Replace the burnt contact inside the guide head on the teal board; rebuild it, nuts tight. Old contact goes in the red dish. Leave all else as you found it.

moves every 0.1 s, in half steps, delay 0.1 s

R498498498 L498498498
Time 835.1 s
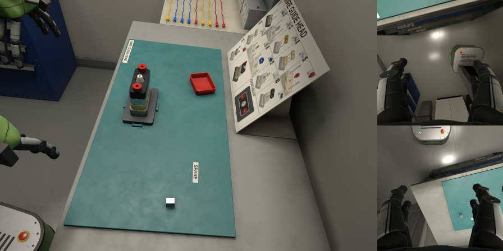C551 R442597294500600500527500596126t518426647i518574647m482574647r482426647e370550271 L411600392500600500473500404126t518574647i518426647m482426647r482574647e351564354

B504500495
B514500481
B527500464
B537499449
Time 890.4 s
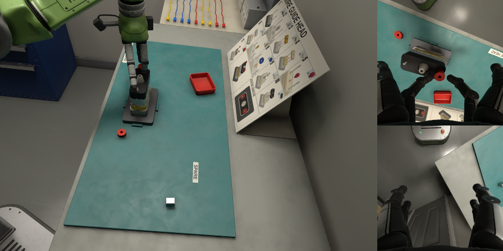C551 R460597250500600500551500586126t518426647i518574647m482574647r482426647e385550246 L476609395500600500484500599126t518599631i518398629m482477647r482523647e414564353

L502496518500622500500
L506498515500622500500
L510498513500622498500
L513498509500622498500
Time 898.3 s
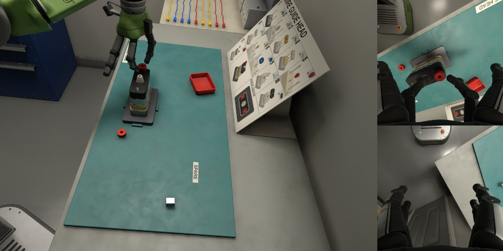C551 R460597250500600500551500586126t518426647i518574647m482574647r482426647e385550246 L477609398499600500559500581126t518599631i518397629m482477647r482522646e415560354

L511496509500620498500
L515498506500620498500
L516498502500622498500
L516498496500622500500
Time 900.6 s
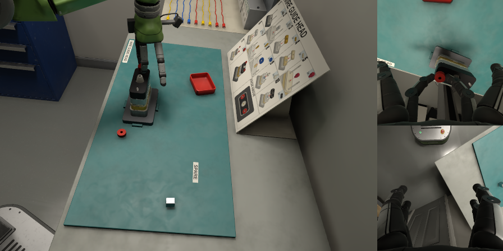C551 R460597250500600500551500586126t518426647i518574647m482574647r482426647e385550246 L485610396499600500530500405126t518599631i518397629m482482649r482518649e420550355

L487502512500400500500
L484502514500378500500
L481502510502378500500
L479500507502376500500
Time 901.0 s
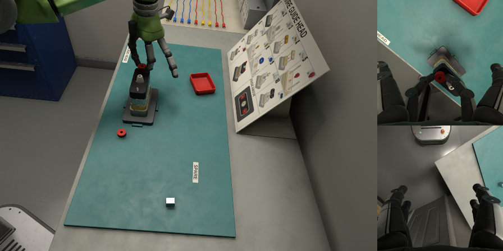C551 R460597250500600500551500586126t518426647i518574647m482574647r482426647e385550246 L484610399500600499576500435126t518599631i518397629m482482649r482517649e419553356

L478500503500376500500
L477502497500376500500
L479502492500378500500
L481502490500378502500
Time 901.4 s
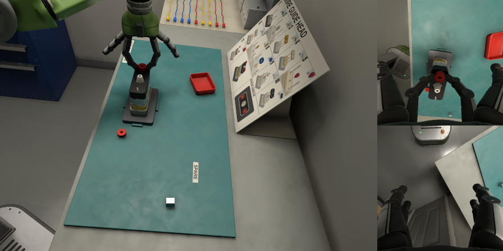C551 R460597250500600500551500586126t518426647i518574647m482574647r482426647e385550246 L480610399500600500598500519126t518599631i518397629m482482649r482517649e417558356

L482500486500378502500
L486502484500378500500
L490502481500378500500
L493500479498376500500
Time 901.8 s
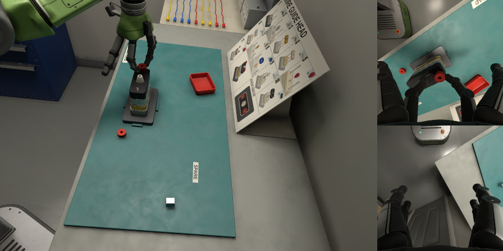C551 R460597250500600500551500586126t518426647i518574647m482574647r482426647e385550246 L477610397500600500547500588126t518599631i518397629m482482649r482517649e415564354

L498500480498376502500
L502502482500378502500
L506502481500378500500
L510500485500378500500
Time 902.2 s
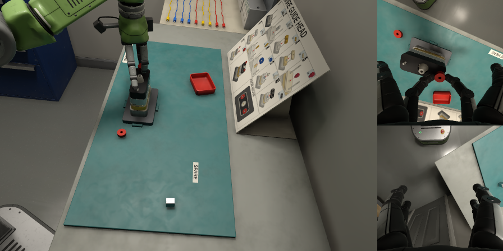C551 R460597250500600500551500586126t518426647i518574647m482574647r482426647e385549246 L477610393500600500461500592126t518599631i518397629m482482649r482517649e415568352

L513502486498378500500e514506500
L515502490498378500500e512498503
Re502498500 L515500494500378500500e517502504
L516500500500378500500
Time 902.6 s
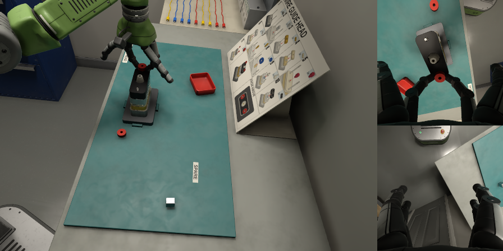C551 R460597250500600500551500586126t518426647i518574647m482574647r482426647e385549246 L479610391500600500404500527126t518599631i518397629m482482649r482517649e417570352

L517502504500376500500e515502510
L513500507500376498500
L509500509500386498500
L505502507500428498500
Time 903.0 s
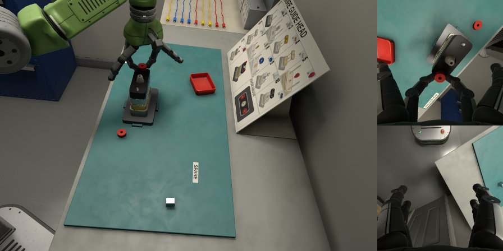C551 R460597250500600500551500586126t518426647i518574647m482574647r482426647e385549246 L483610391499600500418500442126t518599631i518397629m482482649r482518649e420571354

L500500502500472500500
hold
hold
Lm500495500r500505500
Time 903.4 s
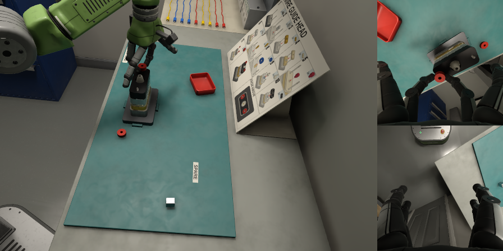C551 R460597250500600500551500586126t518426647i518574647m482574647r482426647e384549246 L484610392499600500441500419126t518599631i518397629m482482649r482518649e422571355

Lm500492500r500508500
Lm500490500r500510500
L496498500m500495500r500505500
Lm500501499r500499499
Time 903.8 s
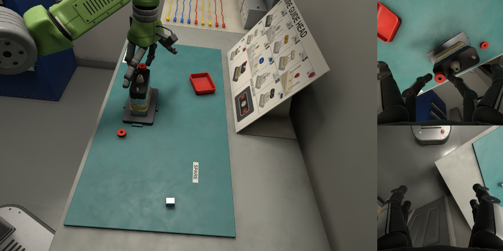C551 R460597250500600500551500586126t518426647i518574647m482574647r482426647e384549246 L484610392499600500441500419126t518599631i518397629m482474649r482526649e422572355

Lm500503498r500497498
Lm500503498r500497498
hold
Lr500500499
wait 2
L491494493500550500500
L484488488500598500500
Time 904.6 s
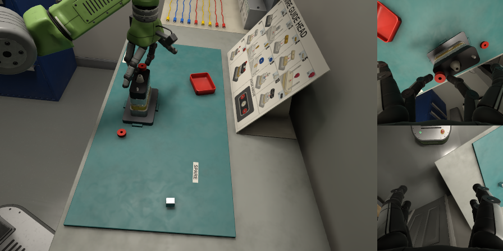C551 R460597250500600500551500586126t518426647i518574647m482574647r482426647e384549246 L484610393499600500441500419126t518599631i518397629m482477647r482523647e422572355

L480490488500620500500
L479492492498622500500
L477496497498622500500
L478498503500622500500
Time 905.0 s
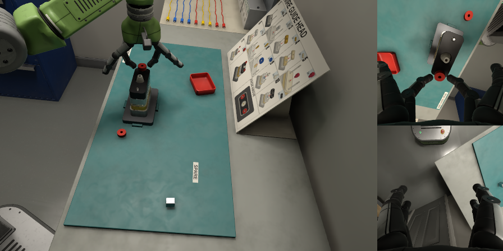C551 R460597250500600500551500586126t518426647i518574647m482574647r482426647e384549246 L481609391500600500401500485126t518599631i518397629m482477647r482523647e418569353

L481500506500622500500
L483498508500620500500
L483498512500620500500
L486498516500622502500
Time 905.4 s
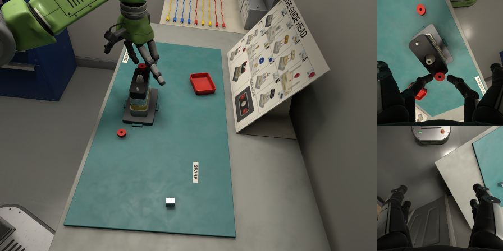C551 R460597250500600500551500586126t518426647i518574647m482574647r482426647e384549246 L478609392500600500426500568126t518599631i518397629m482477647r482523647e415567352

L490496517500622502500
L494496517500622500500
L498498516500620500500
L504498516500620500500
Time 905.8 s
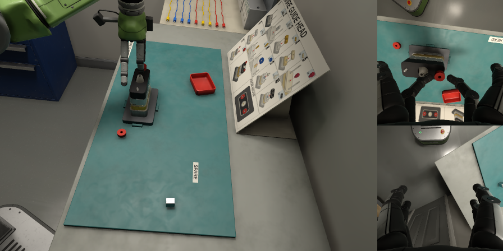C551 R460597250500600500551500586126t518426647i518574647m482574647r482426647e384549246 L476608395499600500507500600126t518599631i518397629m482477647r482523647e414562353

L508498515500622498500
L510498513500622498500
Re502502500 L513496511500622500500e513464507
L515496504502622500500
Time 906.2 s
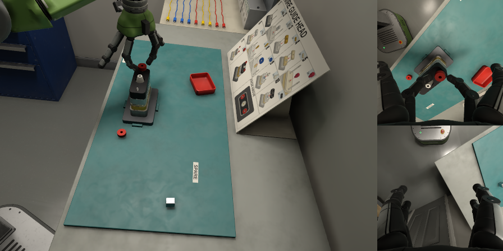C551 R460597250500600500551500586126t518426647i518574647m482574647r482426647e384549246 L478609399499600499582501558126t518599631i518397629m482477647r482523647e416557355

L516496500500620498500
L514500496500620498500
L515498494500620498500
L513502488500622498500
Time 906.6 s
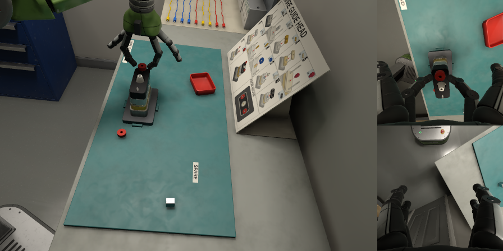C551 R460597250500600500551500586126t518426647i518574647m482574647r482426647e385549246 L482608399499600500596501473126t518599631i518397629m482477647r482523647e418551356

L511504487500622498500e508500497
L506504485500614500500e505506495
L501504490500572500500e504504498
Le502498500
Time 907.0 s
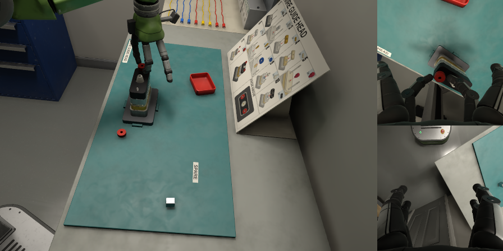C551 R460597250500600500551500586126t518426647i518574647m482574647r482426647e385550246 L485610397499600500541500409126t518599631i518397629m482477647r482523647e420550355

hold
L496498500500500500500
hold
hold
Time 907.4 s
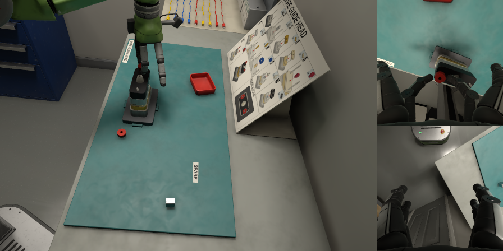C551 R460597250500600500551500586126t518426647i518574647m482574647r482426647e385550246 L485610397499600500530500405126t518599631i518397629m482477647r482523647e420549355

Lm500508499r500492500
Lm500511499r500490500
Lr500490500
Lm500511499r500489499
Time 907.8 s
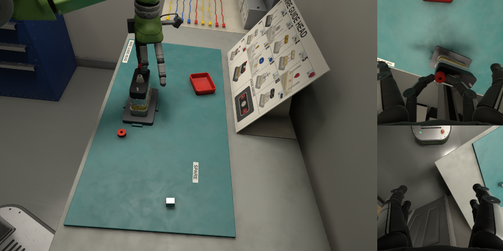C551 R460597250500600500551500586126t518426647i518574647m482574647r482426647e385550246 L485610397499600500530500405126t518599631i518397629m482482647r482519648e420549355

Lm500512499r500487498
Lm500513498
hold
Lr500487496
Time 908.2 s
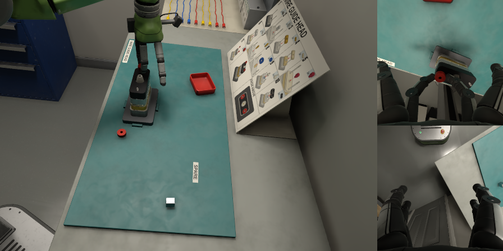C551 R460597250500600500551500586126t518426647i518574647m482574647r482426647e385550246 L485610397499600500530500405126t518599631i518397629m482483650r482519650e420549355

Lm500512496
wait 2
L493500505500450500500
L487500510500400500500
L485502512500380498500
L481500508502380500500
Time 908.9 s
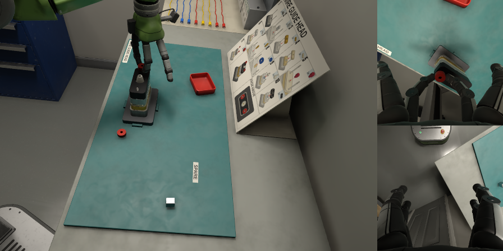C551 R460597250500600500551500586126t518426647i518574647m482574647r482426647e385550246 L484610398499600500561500421126t518599631i518397629m482483649r482518649e420551356

L478500505502378500500
L478502501500376500500
L479500496500378500500
L479500492500378500500
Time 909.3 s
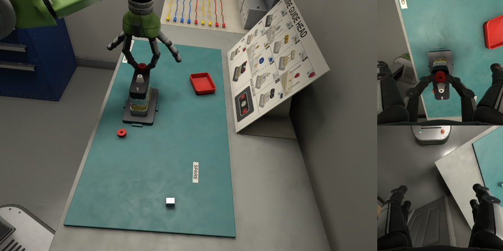C551 R460597250500600500551500586126t518426647i518574647m482574647r482426647e385550246 L481610399500600500600500497126t518599631i518397629m482483649r482518649e417556356

L480500488500380500500
L484500484500380500500
L488500481500378502500
L492500481498378502500
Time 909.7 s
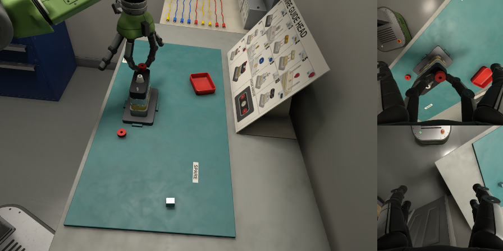C551 R460597250500600500551500586126t518426647i518574647m482574647r482426647e385550246 L477610398500600500565500576126t518599631i518397629m482483649r482519649e415562354

L496500480498378500500
L500500480500380500500
L504500479500380500500
L508500481500378500500e510512497
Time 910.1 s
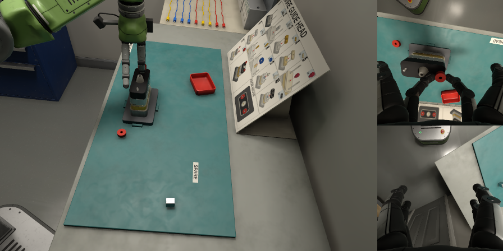C551 R460597250500600500551500586126t518426647i518574647m482574647r482426647e385550246 L476610394500600500482500598126t518599631i518397629m482484649r482519649e414567352

L510500485498378500500
L513500488498380500500
L515500492500380500500
L516500496500378500500e519506506
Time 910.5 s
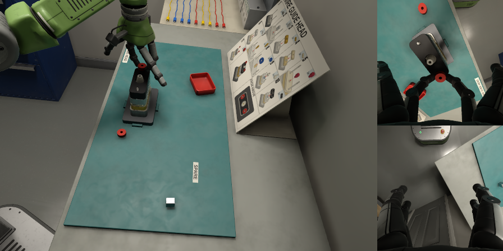C551 R460597250500600500551500586126t518426647i518574647m482574647r482426647e385550246 L479610391500600500412500548126t518599631i518397629m482484649r482519649e416570352

L516500500500378500500e515500508
Re502500500 L515500504500380500500e517500508
L513500507500380498500
L511500509500386498500
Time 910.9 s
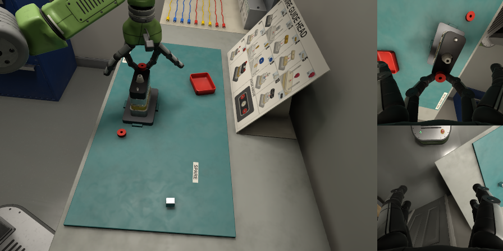C551 R460597250500600500551500586126t518426647i518574647m482574647r482426647e385550246 L483610391499600500408499461126t518599631i518397629m482484649r482519649e420570353

L505500507500428498500
L500500502500472500500
hold
hold
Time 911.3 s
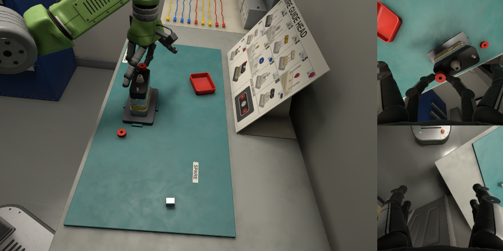C551 R460597250500600500551500586126t518426647i518574647m482574647r482426647e385550246 L484610393499600500442500419126t518599631i518397629m482483649r482519649e422571355

Lm500496500r500502500
Lm500493500r500504500
Lm500491500r500505500
L496498500500502498500m500495500r500503500
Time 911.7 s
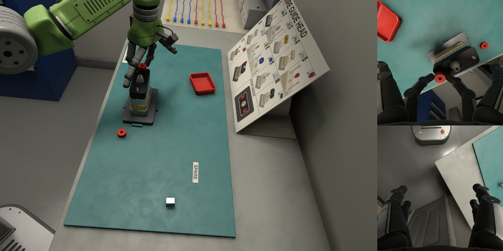C551 R460597250500600500551500586126t518426647i518574647m482574647r482426647e385550246 L485610392499600500442499419126t518599631i518397629m482479649r482521649e422571355

L496496500m500499499r500501499
Lm500502498r500500498
hold
hold
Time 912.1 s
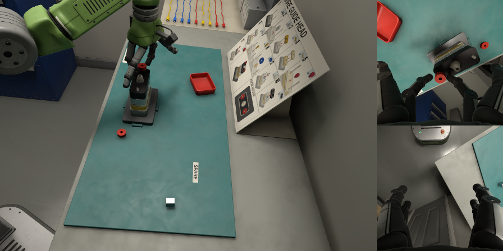C551 R460597250500600500551500586126t518426647i518574647m482574647r482426647e385550246 L484610393500600500441500419126t518599631i518397629m482477648r482522648e422572355

Lm500500499r500500499
Lr500500499
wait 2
L491492493500550500500
L484488488500600500500
L480490488500620500500
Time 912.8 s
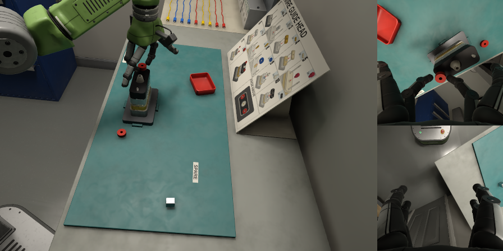C551 R460597250500600500551500586126t518426647i518574647m482574647r482426647e385550246 L484609392500600500431500428126t518599631i518397629m482478647r482522647e421571355

L479494492500620500500
Re502502500 L477496497498622500500e483478492
L478498501500622500500
L479498507500622500500
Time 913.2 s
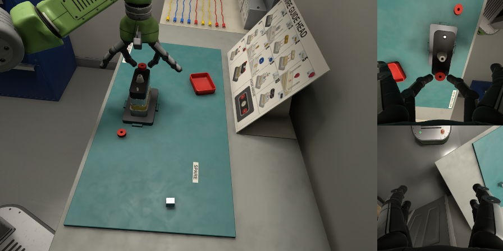C551 R460597250500600500551500586126t518426647i518574647m482574647r482426647e385550246 L480608391500600500400500508126t518599631i518397629m482478647r482522647e417568352

L479500509500620502500
L483496512500620500500
L487498514500622500500
L492498517500622500500
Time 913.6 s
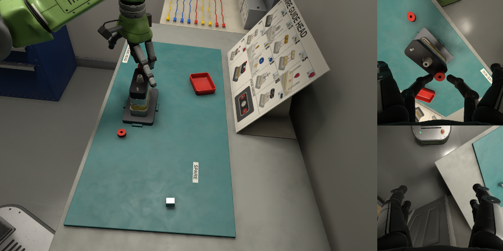C551 R460597250500600500551500586126t518426647i518574647m482574647r482426647e385550246 L477608393500600500443500582126t518599631i518397629m482478647r482522647e414565352

L494498517500620500500
L498496518500622500500
L502496516500622500500
L508496515502622500500
